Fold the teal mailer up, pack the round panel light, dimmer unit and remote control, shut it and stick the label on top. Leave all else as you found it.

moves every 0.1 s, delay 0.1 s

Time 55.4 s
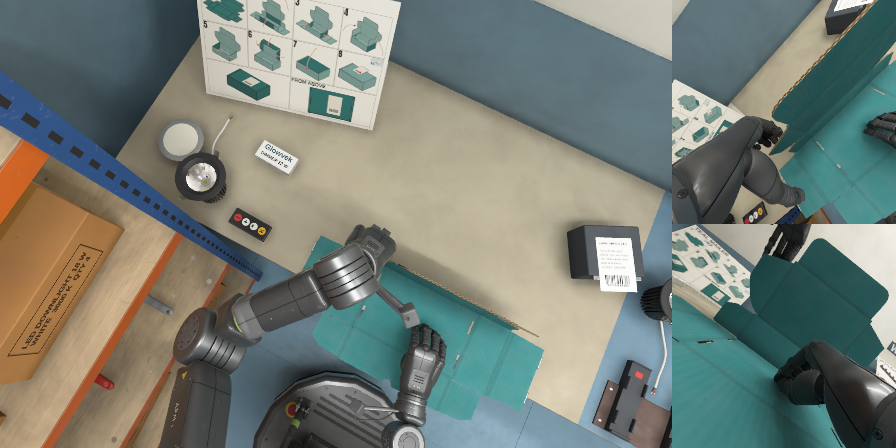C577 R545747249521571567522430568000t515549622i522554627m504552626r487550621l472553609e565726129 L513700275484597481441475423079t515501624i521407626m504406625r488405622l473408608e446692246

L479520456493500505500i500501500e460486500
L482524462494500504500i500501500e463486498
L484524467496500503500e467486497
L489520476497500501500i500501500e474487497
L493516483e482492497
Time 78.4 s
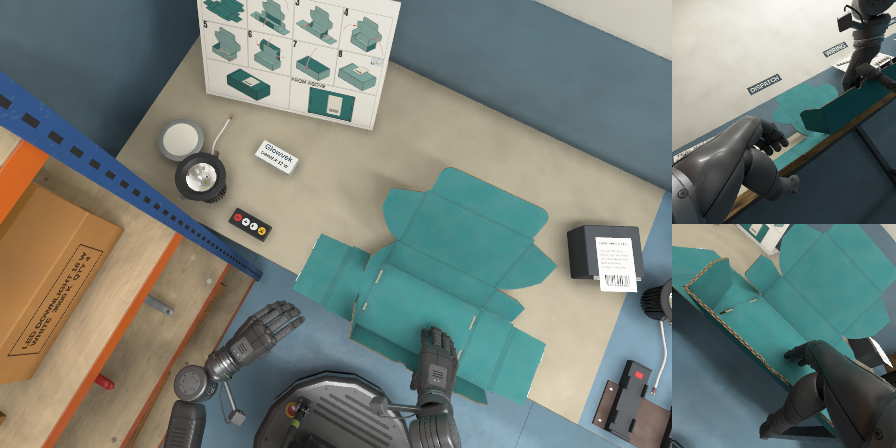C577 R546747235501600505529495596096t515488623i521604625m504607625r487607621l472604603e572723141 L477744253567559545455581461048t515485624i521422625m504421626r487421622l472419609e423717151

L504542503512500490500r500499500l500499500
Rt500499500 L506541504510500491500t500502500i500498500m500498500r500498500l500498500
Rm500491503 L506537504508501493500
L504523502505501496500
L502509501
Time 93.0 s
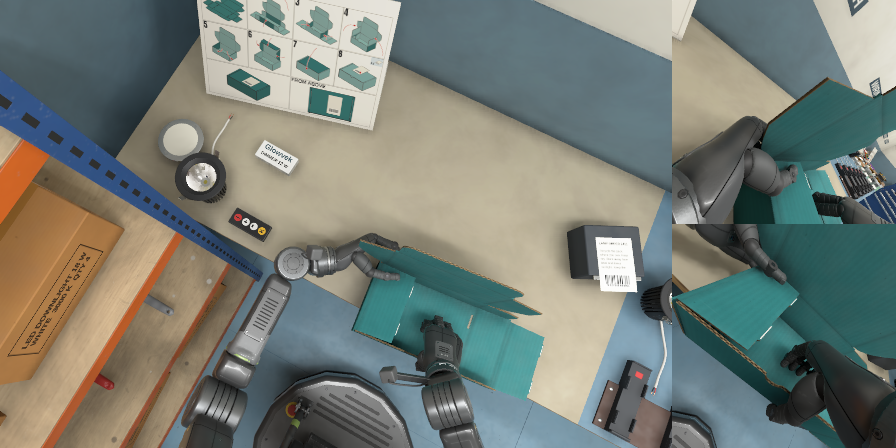C577 R547745241495599488528513595061t515510625i521584625m504588624r488584622l472586609e573718155 L533729281585512449451486414016t519471623i521441624m504439625r487440622l473440610e445718215

Rt500499500i500501500 Lt497513501i500480501m500481500
Lt497499501i500498500m500499500r500499499l501496498
Lt496501500i500501500m500501500r500502500l500500499
R502506495t500499500i499502500m500499501r500501500l500502500e504497503 Lt495507500i500496500m500497500r500497500l500497499
R502496495i499501500m500498501r500502500l500503500e511493508 Lt495510500l500494500
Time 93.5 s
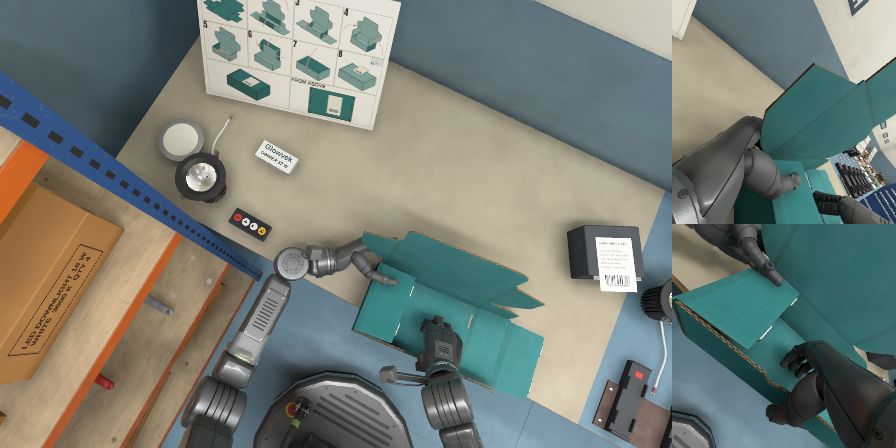C577 R547745241495599488528513595062t515509624i522584625m504588624r488581622l472583609e573718155 L533730280585512449451486414041t518481625i521426626m504425626r487425622l473423609e445718215

R503482495495498501500t500494500i499505500m500503501r500509500l500508499e521486513 Lt495510500m500494500l500495500
R503467497498494501500t500493500m500503500r500507500l500505500e529479518 Lt495508499
R502458498499487500500t500493500i500506500m500505500r500509500l501504499e535472521 L501499499t495506499
R500456498499481500500i500503500m500501500r500502500l501502499e535469521 Lt495504499
R494462503500476501500t500497500i500504500m500504500r500505500l500505498e524474520 Lt495503499
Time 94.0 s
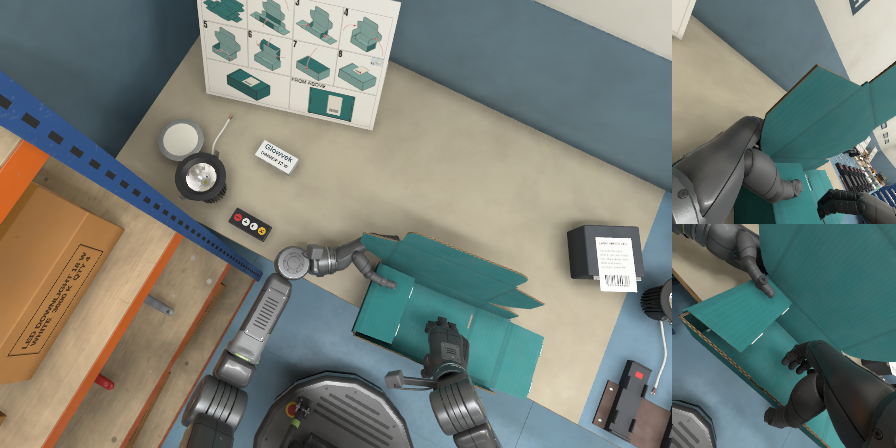C577 R548734239496599484520517596073t515503625i521590625m504591625r488589622l472591609e584711161 L533730281585512449451486414058t516491624i521418626m504418625r488418622l472415609e445718215

R485474510502473501500t500499500i500501500m500501500r500502500l499506498 Lt495502499
R476486517503471502500i500501500m500502500 Lt495501500
R472492521503471502500i500499500m500499500l500501499
R470495522504471502500t500502500i500498500r500499500 Lt495500500
R470496523505471502500t500507501i500496501m500498500r500498500l500499500 Lt495500500
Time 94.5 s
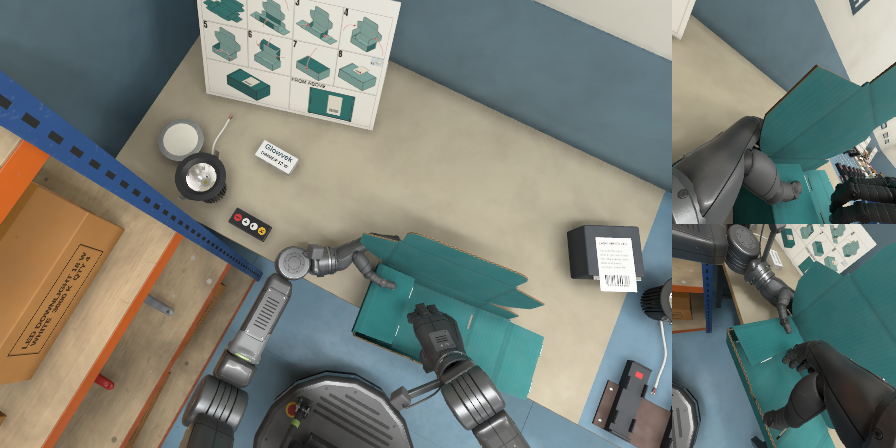C577 R540723245502599486475514596078t515500624i521593625m504593625r488593622l472594607e589701171 L534730281585512449451486414058t515491624i521418626m504418625r488418622l472415609e445718215

R470496522505470502500t500501500i500499500m500499500 Lt496499500
R471496522504471502500t500507500i500496500m500498500
R472497518504471503500t500499500i500500499m500499500l500499501 Lt496499500
R473499512504471503500t500503500i500499500m500498500 Lt496498500
R476501505504472504500t500497500i500502500m500499500l500498501
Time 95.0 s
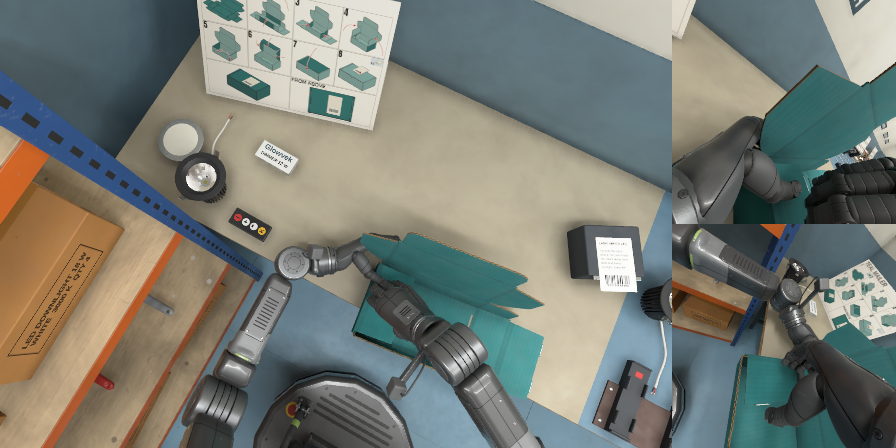C577 R525721257504600494431507572069t515506625i521589625m504591625r488591622l472593608e582695182 L534730281585512449451486414058t514490625i521418626m504418625r488418622l472415609e445718215

R479502500504474504500l500499500
R486502497502481503500 Lt497498499
R493501497501490502500m500501500l500501500 Lt497498499
hold
hold
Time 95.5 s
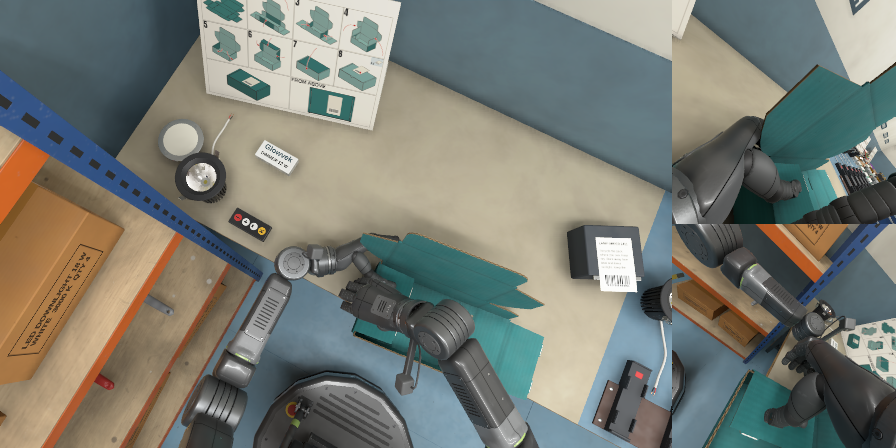C577 R516722258500600500409500542072t515503625i521590625m504590625r488591622l472592608e577692186 L533730281585512449451486414057t514490624i521418626m504418625r488418622l472415609e445718215

Lt497498500
R500501499 Lt497497500
R499509496500498500500
R498518494500497500500 Lt498497500
R497524492500496500500
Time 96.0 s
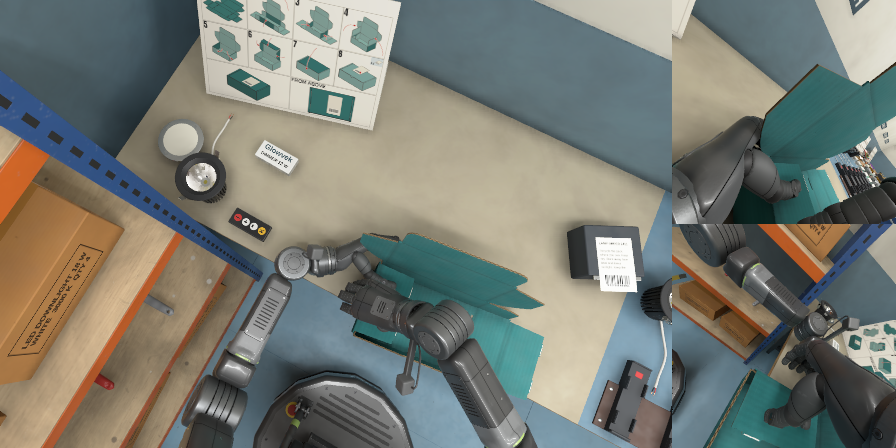C577 R516723258500600500409500541072t515503625i521590625m504591625r488591622l472592608e577693186 L534730281585512449451486414056t514489624i521418626m504418625r488418622l472415609e445718215

R498524492500496500500t500501500i500499500m500499500r500499500
R499521492500496500500t501503500i500497500 Lt500499500
R500517493t502511500i500493500m500496499r500496500l500497501 Lt502501500
R502511495t502523498i500487500m500493499
R503507497t503525497i500486499m500491499r500495500l500495501 Lt502501500
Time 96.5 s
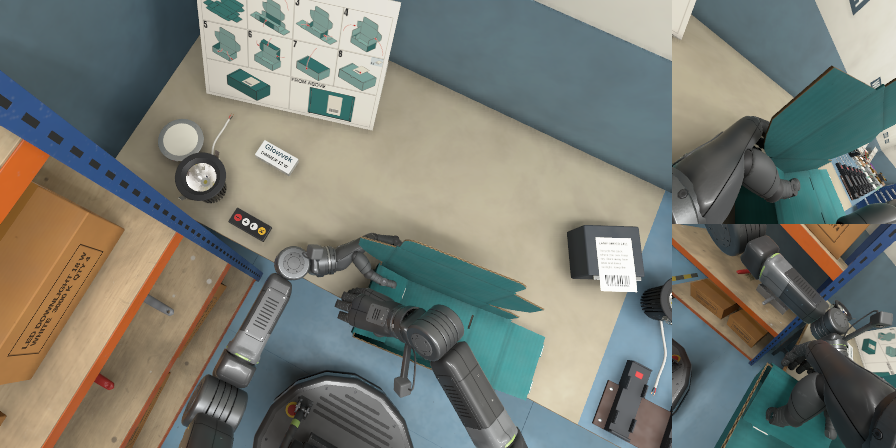C577 R515735255500600500406500535064t514508625i521586625m504588625r488589622l472591609e576697183 L533730281585513449451486414055t514488624i521418626m504418625r488418622l472415609e445718215

R504504498t502513499i500494500m500496500r500494500l500494500
R504503498t500490501i500503500m500498501l500498500
R505503498t499485501l500498500 L500498498
R504504498i500499500m500497501r500496500l500497500 L499498497500499500500t500501500i500499500r500499500l500499500
R502505499t500499500i500499500m499500500l500497500 L497498496500498500500
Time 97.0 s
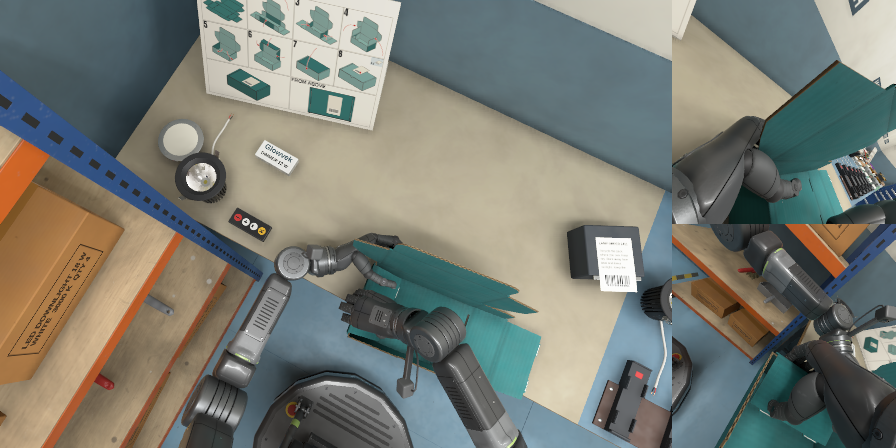C577 R516737254500600499407500536055t515513624i521583625m504583625r488582622l472585609e577698181 L533730281585512449451486414055t515488624i521418626m504418625r488418622l472415609e445718215

R499507499t501513499i500496500r500495500l500495500 L495498495500497500500m500499500e490501493
R498508500i500498500m500501500r500498499 L494498494501497501500
R497507500i500497500m501499500 L494498494501497501500
R497505500t500506500i500496500m501498500r500498499 L495499495500497501500
R498504500t500505500i500495500m500497500r500498500l500498500 L496499495500497500500r500499500
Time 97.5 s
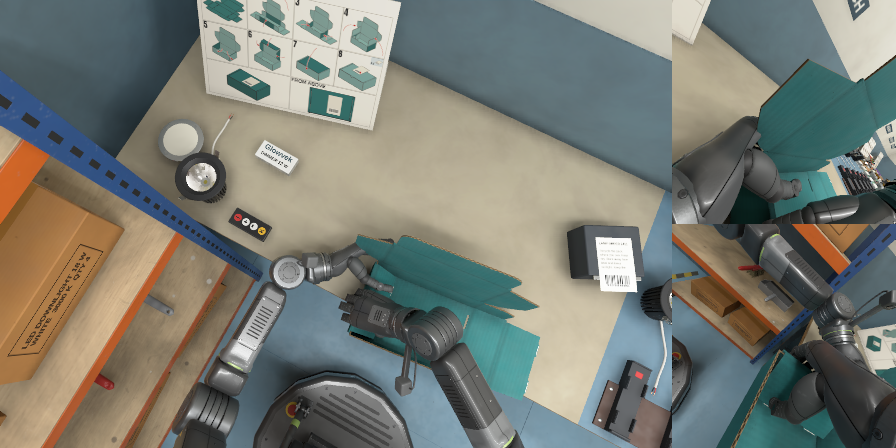C577 R516740254500600499407500536048t515519624i521581625m504582625r488580621l472580609e576699181 L531729279587514453455486412057t515489624i521417626m504417625r488417622l472414609e440719212

R499503500i500495500r500499500
R499502499t500504499i500495499m500497499l500497500
R499501499t500505499i500495499m500497499r500499500l500497500 L500498499
R499501500t500506499i500495499m500497499
R499501500t501507499i500495500 L500499499
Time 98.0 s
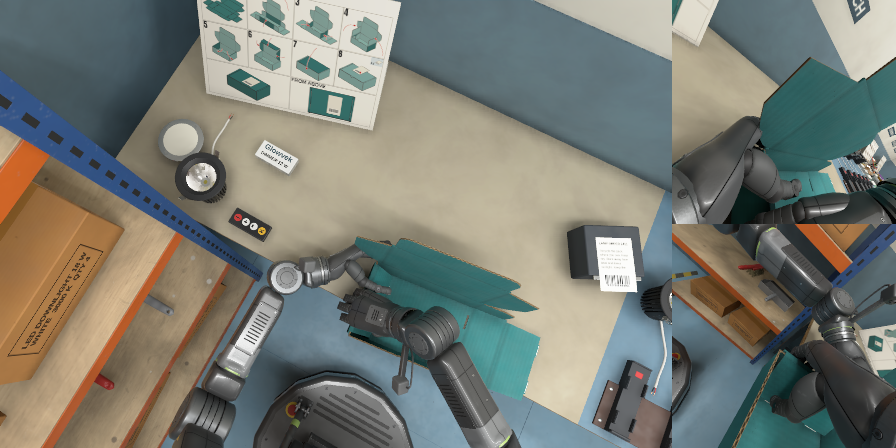C577 R515742255500600499407500536040t515522624i521576625m504578625r488578621l472576609e575699181 L530729278589513456457486411057t515489624i521417626m504417625r488416622l472414609e439720209

R498501500t501508499i500495500m500498500r500499500
Rt500509498i500494499m500498500l500499500
Rt500510498i500493499m500497500r500499500l500498500
Rt500510498i500493499m500497500r500499500
R500499499t501510498i500492499m500497500r500498500l500498500
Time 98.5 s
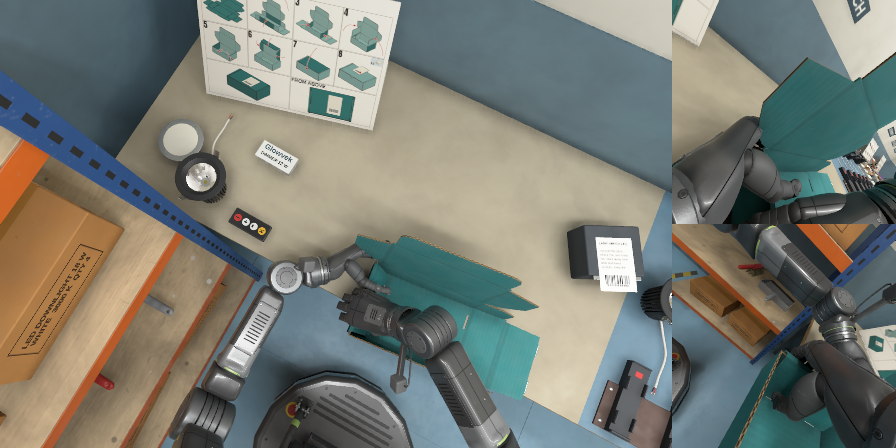C577 R514742255500600499407500536031t515528623i521573625m504574624r488576621l472574609e574700181 L530729278589513456457486411057t515489624i521417626m504417625r488416622l472414609e439720209

R499499499t501510498i500491499m500497500l500498500e503496503
Rt501510498i500491499m500496500r500498500l500497500e504496503
R500500500t501510497i500491498m500496499r500498500l500497500
Rt501511497i499490497m500496499r500498500l500497500
Rt501514496i499488497m500496499r500498500l500497500
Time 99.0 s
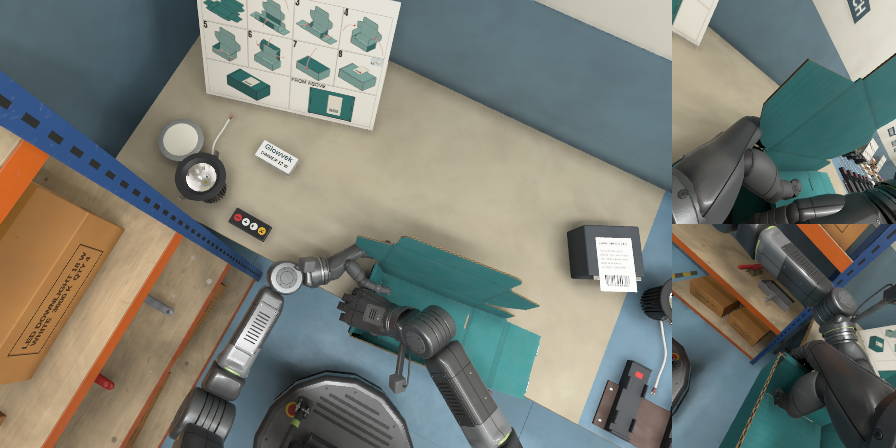C577 R514742255500600499407500536021t515533623i521568625m504570624r488574621l472570609e575699182 L530729278589513455457486411057t515489624i521417626m504417625r488416622l472414609e439720209

Rt501514496r500498500
Rt501515495i500488497m500496499r500498500
Rt501517494i500486496m500495499r500498500
R500500499t501518494r500498500l501499500
Rt501519494i499485496m500494499r500497500
R499501500t502520493
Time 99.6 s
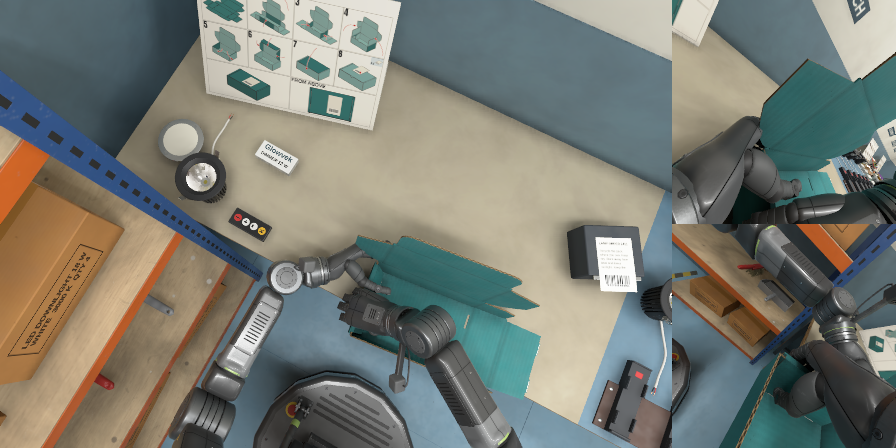C577 R514742255500600499407500536019t515534623i521568625m504568624r488570621l472568609e575698182 L530729278589513456457486411057t515489624i521417626m504417625r488416622l472414609e439720209

Rt502521492i499483495m500493498r500497500l500498500
Rt502523491r500497499
Rt502524490i500482494m501492497r500497499e502497502
R499501500t502525489r500497499l500498499
Rt502526489i499481494l500498499
